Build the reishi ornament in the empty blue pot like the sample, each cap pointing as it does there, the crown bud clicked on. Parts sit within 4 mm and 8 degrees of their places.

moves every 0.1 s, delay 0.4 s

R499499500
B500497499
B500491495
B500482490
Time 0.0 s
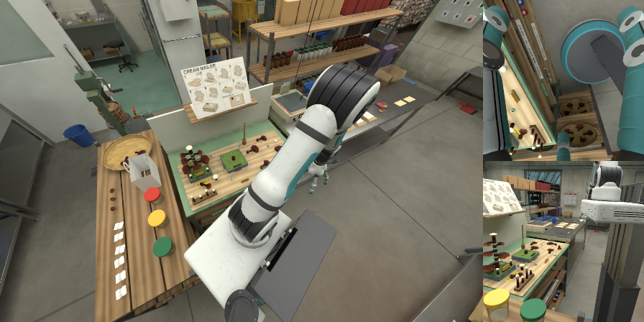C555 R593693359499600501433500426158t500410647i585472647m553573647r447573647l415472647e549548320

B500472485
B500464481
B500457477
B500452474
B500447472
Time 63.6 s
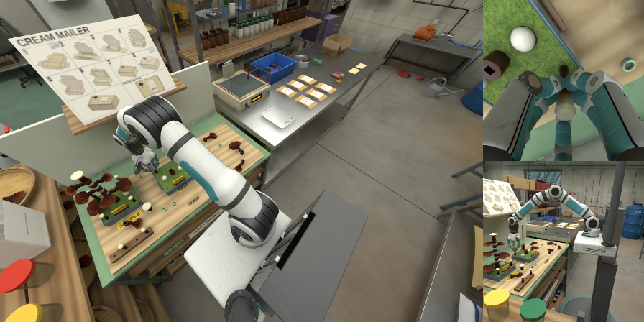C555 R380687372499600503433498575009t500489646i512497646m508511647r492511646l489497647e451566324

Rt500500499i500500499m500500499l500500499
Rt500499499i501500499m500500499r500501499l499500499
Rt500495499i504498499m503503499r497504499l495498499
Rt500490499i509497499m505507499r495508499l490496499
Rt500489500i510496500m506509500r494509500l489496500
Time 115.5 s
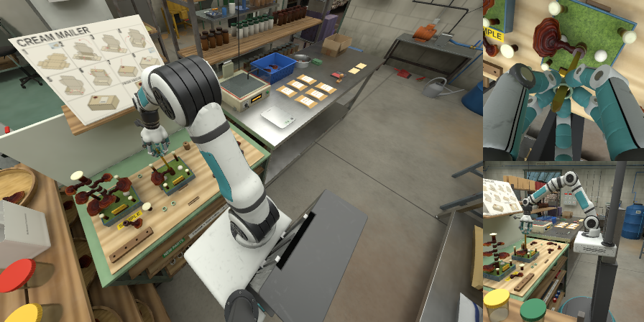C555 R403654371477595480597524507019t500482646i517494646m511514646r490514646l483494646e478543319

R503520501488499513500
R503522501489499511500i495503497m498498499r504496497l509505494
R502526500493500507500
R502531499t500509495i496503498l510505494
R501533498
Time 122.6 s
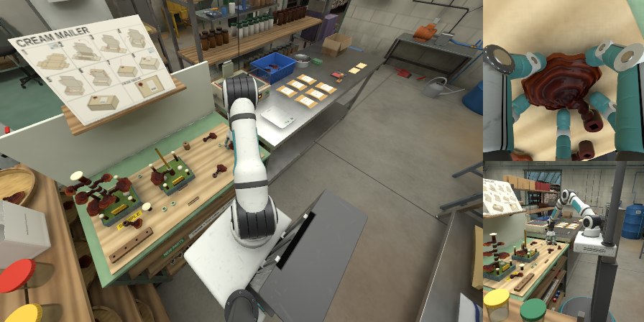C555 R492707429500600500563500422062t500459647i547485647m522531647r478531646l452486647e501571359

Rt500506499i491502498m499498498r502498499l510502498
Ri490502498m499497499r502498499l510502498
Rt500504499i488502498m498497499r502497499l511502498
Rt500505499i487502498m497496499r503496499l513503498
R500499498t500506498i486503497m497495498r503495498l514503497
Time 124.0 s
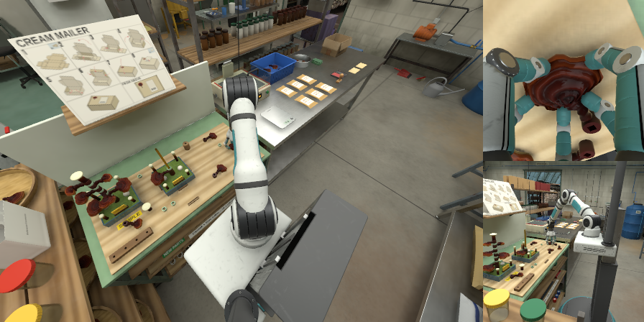C555 R492707429500600500563500422048t500464646i544488647m517524644r482524644l457488646e501571359

R490472492500472500500
R488474491500468500500
R487474492500466500500
R488474492500466500500
R488474491500466500500
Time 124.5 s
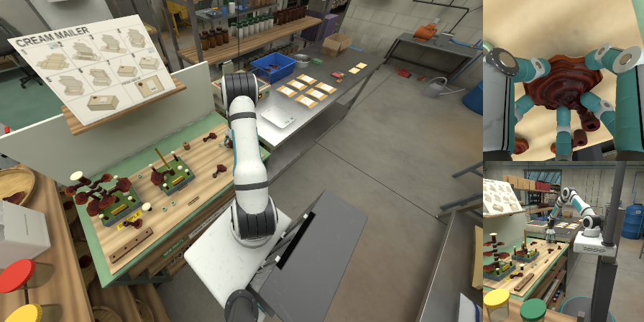C555 R489698427499600501578501438047t500464645i544488647m516524644r483524644l457488646e500564353

R487475490499466500500
R487475491499466500500
R487475491500467501500
R487475491500467501500
R487475490500466500500
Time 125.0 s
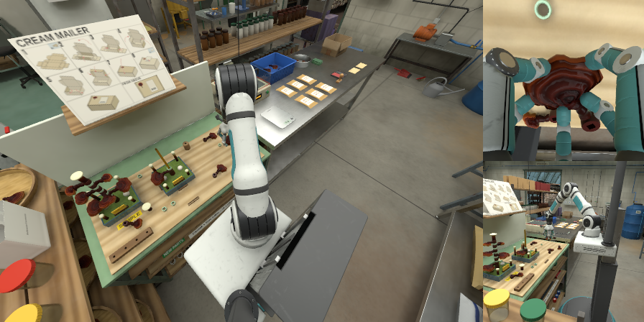C555 R482685423499600500600501496047t500464645i544488647m516524644r483524644l457488646e498556346

R486476491500466500500
R487476491499466500500
R486476491499466500500
R486476490500466500500
R485477489500466500500
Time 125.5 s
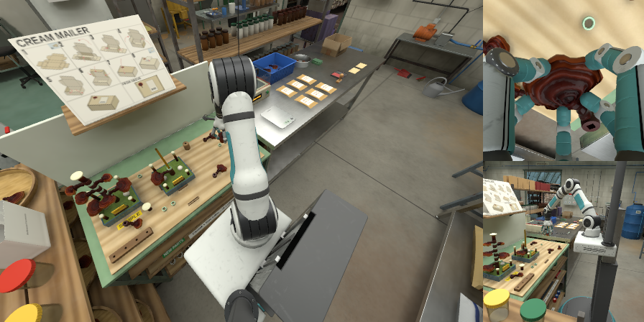C555 R475672419499600500583501556047t500464645i544488647m516524644r483524644l457488646e496549338

R484478489499466500500
R484479489499466500500
R483479489500466501500
R482480488500466501500
R481481487499466500500
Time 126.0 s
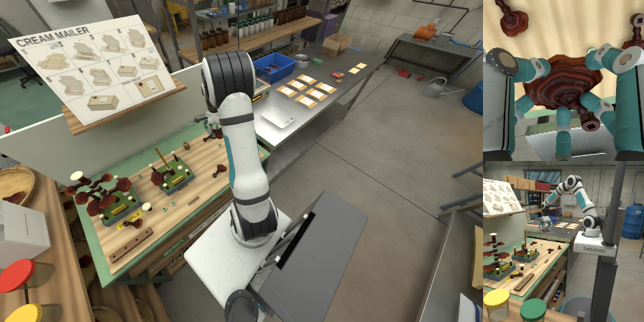C555 R467660414500600499533501594047t500464645i544488647m516524644r483524644l457488646e494544331

R481483487499467500500
R480484487500467500500
R480484486500466500500
R480485485499466500500
R479486486499466500500
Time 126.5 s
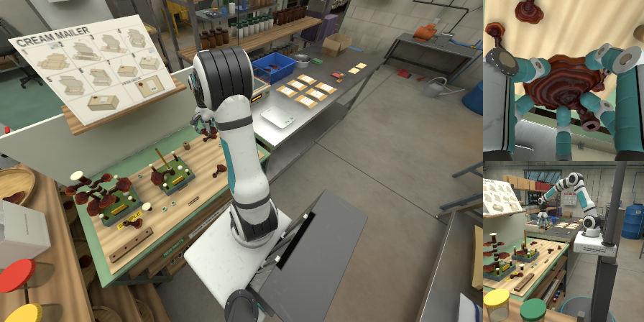C555 R457649408501600498470502595047t500464645i544488647m516524644r483524644l457488646e492541324

R478488486500466500500
R478490485500466500500
R478490485500467500500
R478491485500467500500
R478492485500466500500
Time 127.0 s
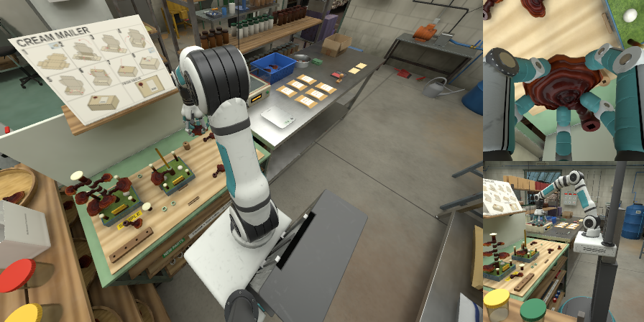C555 R445642401502600498419503559047t500464645i544488647m516524644r483524644l457488646e490539319

R477493484500466500500
R477494484500466500500
R477495485499466500500
R477495485499467500500
R477497485500469501500
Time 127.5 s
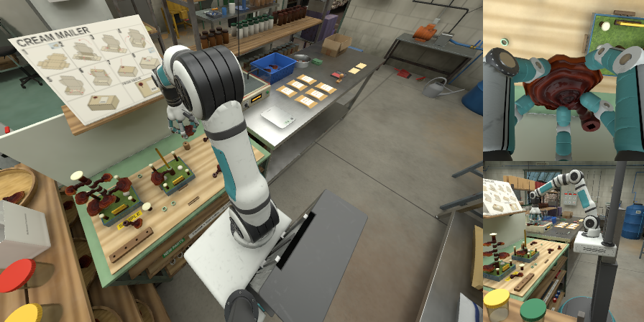C555 R433637393503600500400503500047t500464645i544488647m516524644r483524644l457488646e487539315

R478497485500473501500
R482498487500483500500
R487499491500492500500
R494499495500497501500
hold
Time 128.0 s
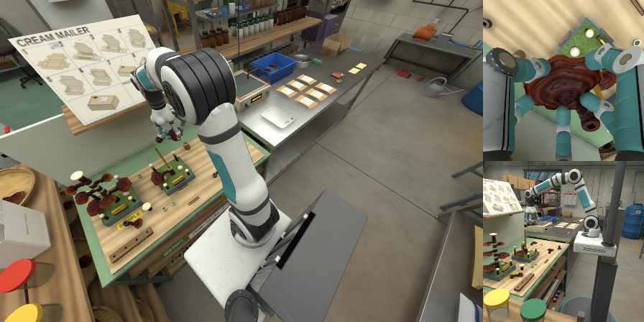C555 R420635385503600502418503443047t500464645i544488647m516524644r483524644l457488646e483539313

hold
hold
hold
hold
R502500500
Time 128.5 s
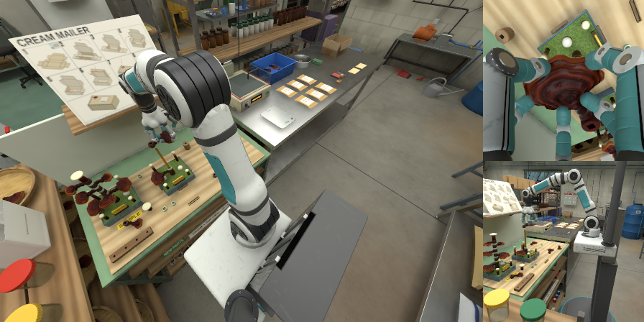C555 R414635382502600502426503433047t500464645i544488647m516524644r483524644l457488646e482539313

R502500501
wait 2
R502499500
hold
R502500500500499500500
R503503502499497500500
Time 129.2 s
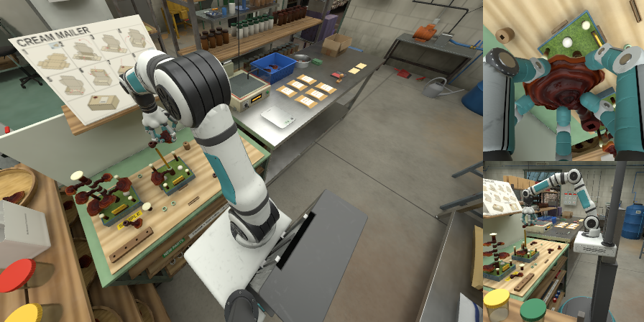C555 R415635382502600502426503433047t500464645i544488647m516524644r483524644l457488646e482539313

R503506503498496501500
R503508503498496501500
R503509501499497501500
R502510500
R502511500
R501512500
R501516500
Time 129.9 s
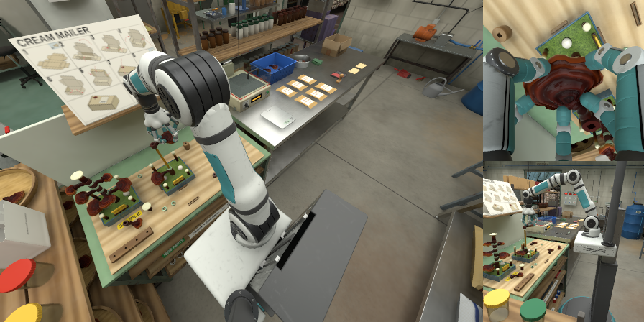C555 R415639383501600500429501429047t500464645i544488647m516524644r483524644l457488646e481540315

R501524499
R502531500
R502535500
R502536500
R501536500
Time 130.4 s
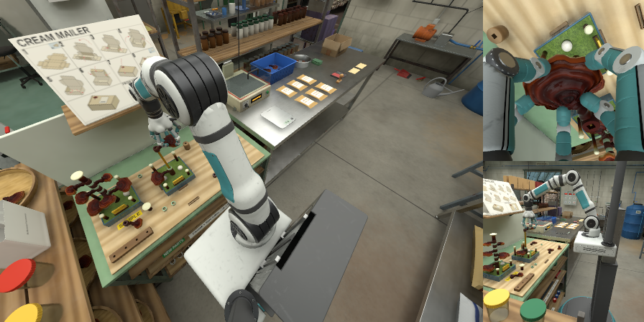C555 R415646383501600500430500429047t500464645i544488647m516524643r483524644l457488646e479542317

R501533500
R502528500500500500500
R502524500
R502524500500500501500
R502521500
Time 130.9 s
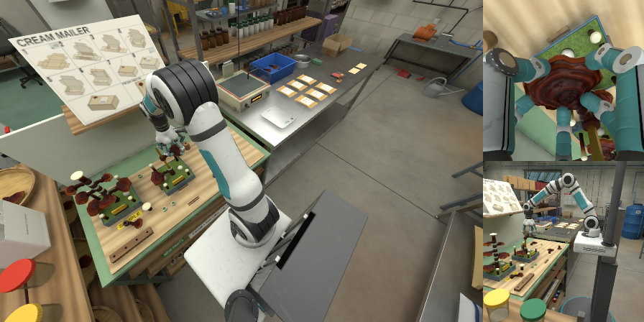C555 R416666383501600499430500429047t500464645i544488647m516524643r483524644l457488646e474547323

R501515500
R501509500500500500500t500505498i485502496m499496499r502497499l514502497
R501504500t500497500i493500498m505504501r496505501l506500499
R501501500t500488501i501497500m512513503r490514503l498497500
Rt500485501i504496500m513516503r488516503l495496500
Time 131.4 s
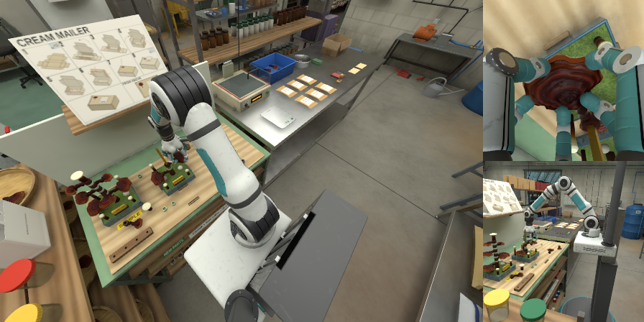C555 R416679383500600499430499429047t500464645i544488647m516524643r483524644l457488646e470552327

Ri504496500m510514502l495496500
R502499500i504497500
Ri502499500m502503500r498503500
hold
Rl500500501
